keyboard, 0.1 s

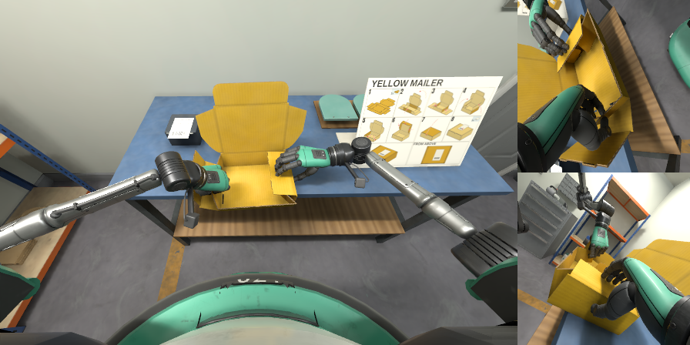R 92 494 335, -60 80 -2, -80 -60 -4, 56, tips 15 11 125, 20 83 126, 4 82 125, -12 83 121, -27 85 109. L -146 511 284, -37 90 23, -89 -27 -37, 0, tips 18 -36 106, 19 -53 108, 7 -44 65, -10 -41 58, -21 -40 52. Base. Head -1 52. Camera 563, 0 82 57, 100 0 0

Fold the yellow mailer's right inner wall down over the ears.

R> x3 L> middle 0 -1 -1
